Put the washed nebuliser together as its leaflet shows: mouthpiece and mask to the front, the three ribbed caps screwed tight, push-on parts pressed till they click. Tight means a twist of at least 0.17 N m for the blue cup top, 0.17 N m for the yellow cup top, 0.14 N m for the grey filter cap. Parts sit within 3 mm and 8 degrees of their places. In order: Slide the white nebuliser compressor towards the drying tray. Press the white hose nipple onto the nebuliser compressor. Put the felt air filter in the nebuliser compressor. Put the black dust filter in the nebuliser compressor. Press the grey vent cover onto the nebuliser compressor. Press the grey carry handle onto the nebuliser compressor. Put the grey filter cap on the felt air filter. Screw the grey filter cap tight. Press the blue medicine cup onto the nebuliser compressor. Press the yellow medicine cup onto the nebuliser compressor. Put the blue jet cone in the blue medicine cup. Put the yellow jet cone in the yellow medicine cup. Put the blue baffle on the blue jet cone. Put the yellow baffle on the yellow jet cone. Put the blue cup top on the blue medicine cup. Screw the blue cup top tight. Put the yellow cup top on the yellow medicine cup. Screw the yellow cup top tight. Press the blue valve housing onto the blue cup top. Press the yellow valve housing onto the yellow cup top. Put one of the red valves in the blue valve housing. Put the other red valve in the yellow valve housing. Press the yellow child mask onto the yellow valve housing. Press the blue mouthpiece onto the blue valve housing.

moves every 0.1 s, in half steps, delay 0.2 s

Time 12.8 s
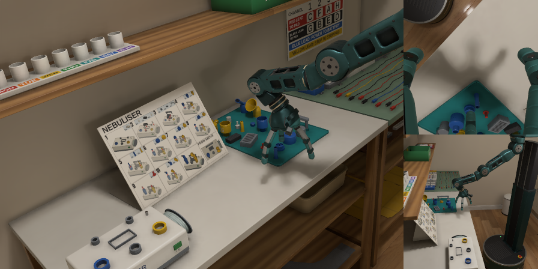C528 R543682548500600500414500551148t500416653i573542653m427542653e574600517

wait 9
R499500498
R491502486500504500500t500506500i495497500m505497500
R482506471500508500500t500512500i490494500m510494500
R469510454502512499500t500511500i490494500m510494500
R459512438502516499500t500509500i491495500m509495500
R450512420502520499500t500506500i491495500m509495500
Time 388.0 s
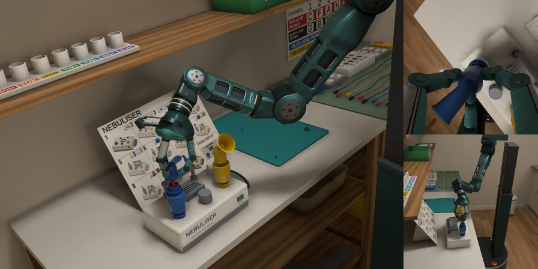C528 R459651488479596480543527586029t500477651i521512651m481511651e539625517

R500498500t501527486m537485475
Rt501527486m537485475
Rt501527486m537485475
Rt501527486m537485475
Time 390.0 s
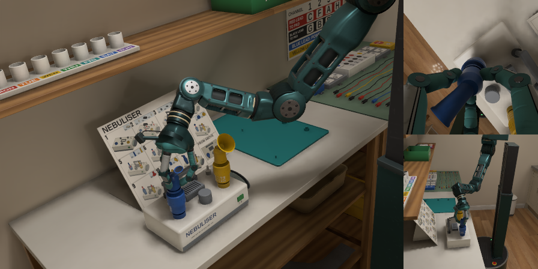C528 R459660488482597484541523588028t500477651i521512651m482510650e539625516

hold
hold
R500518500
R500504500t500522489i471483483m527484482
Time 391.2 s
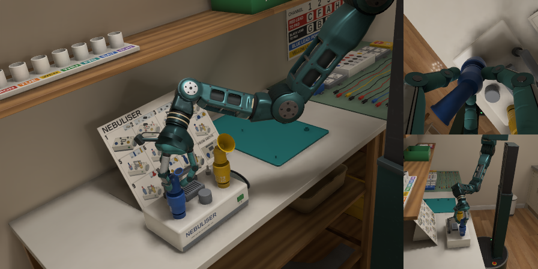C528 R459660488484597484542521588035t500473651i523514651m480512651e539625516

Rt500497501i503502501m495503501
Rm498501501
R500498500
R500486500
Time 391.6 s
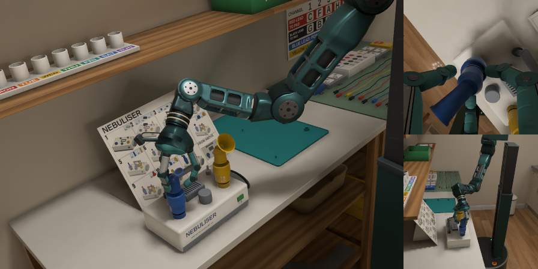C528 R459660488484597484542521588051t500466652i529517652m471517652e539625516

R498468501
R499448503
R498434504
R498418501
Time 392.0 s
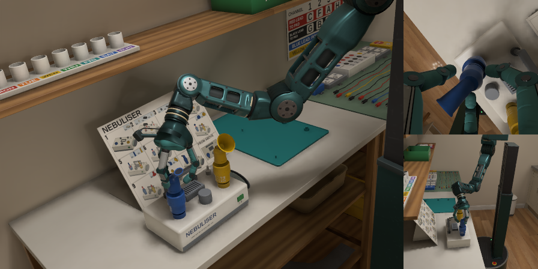C528 R459656488484597484542521588051t500466652i529517652m471517652e538625516

R503410493503500498500
R515418467509494492500
R528434438516486483500t500497500i503502500m497502500
R541454417517480482500t500491500i508504500m492504500
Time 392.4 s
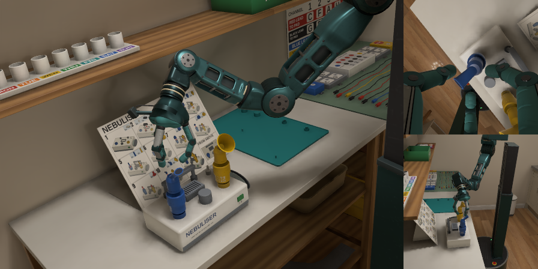C528 R460637486486598487541518590051t500466652i529517652m471517652e531618514

R545468409517480485500t500486500i512507500m488507500
R548472410513480490500t500484500i514508500m486508500
R545472416508480493500m489506500
R541474428505482497500
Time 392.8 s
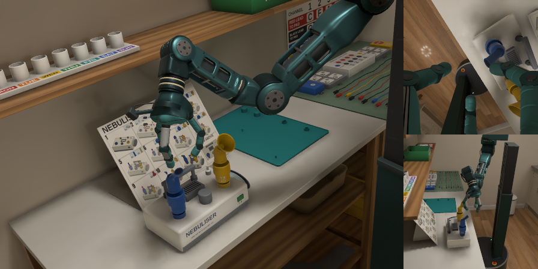C528 R468629470497600497530504595071t500456652i538522652m463522652e527612504

R534480440503484498500
R526486454502488499500t500499500
R518490468499492498500
R508494483
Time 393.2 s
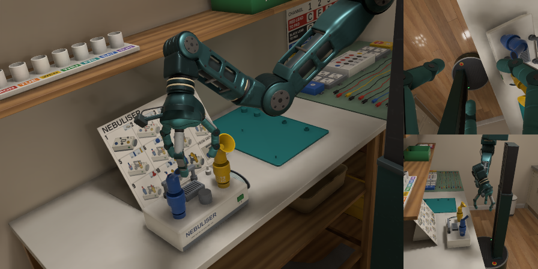C528 R476624456500600500518500598089t500447652i545526652m454526652e527608494

R502498496500498500500
R500500500
hold
B499500500
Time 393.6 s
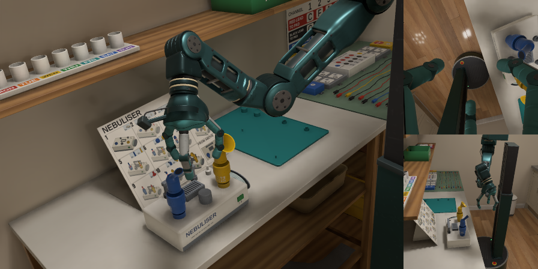C528 R478624453500600500515500599089t500447652i545526652m454527652e528607491

B490500500
B476500500
B465500499
B464500499
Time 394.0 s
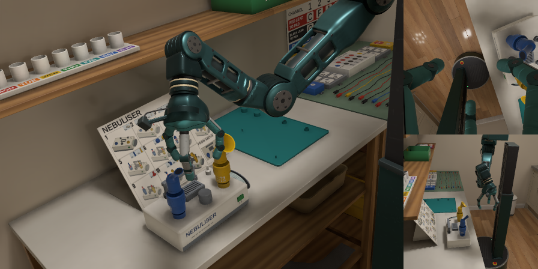C528 R479624450500600500515500599089t500447652i546526652m454527652e530607487

B475500499
hold
hold
hold
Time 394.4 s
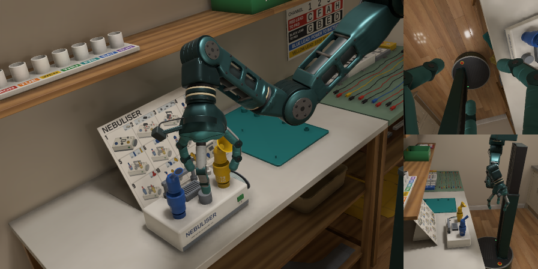C528 R487623437499600501515499599089t500447652i545526652m454527652e536607478

hold
hold
hold
hold
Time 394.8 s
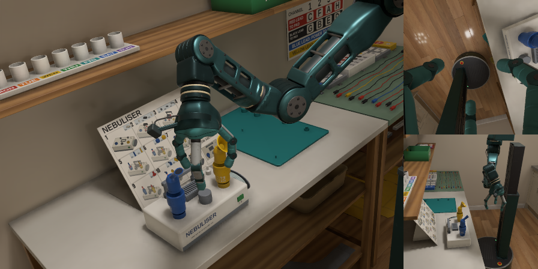C528 R485624442500600500516500599089t500447652i546526652m454527652e535607479

hold
hold
R497500507
hold
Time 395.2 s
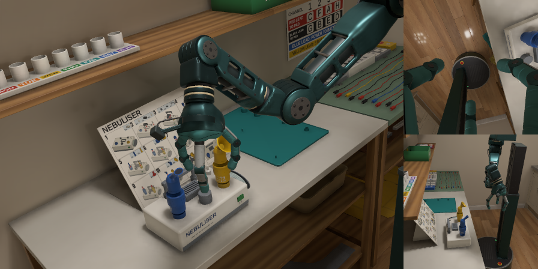C528 R486624440500600500515500599089t500447652i546526652m454527652e536607478

hold
hold
R500500500
hold
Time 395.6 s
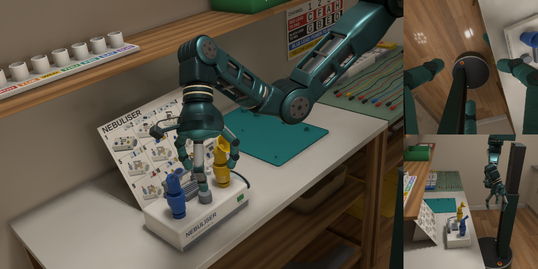C528 R486624440500600500515500599089t500447652i546526652m454527652e536607478

hold
hold
hold
hold
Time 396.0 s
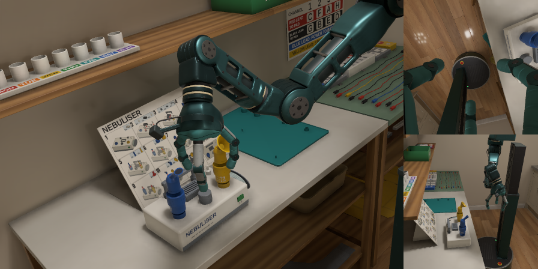C528 R485624440500600500515500599089t500447652i546526652m454527652e536607478

hold
hold
hold
hold
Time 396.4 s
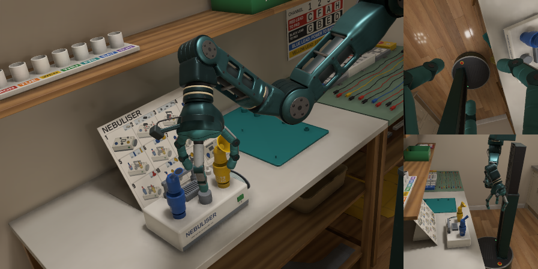C528 R485624440500600500515500599089t500447652i546526652m454527652e536607478

done
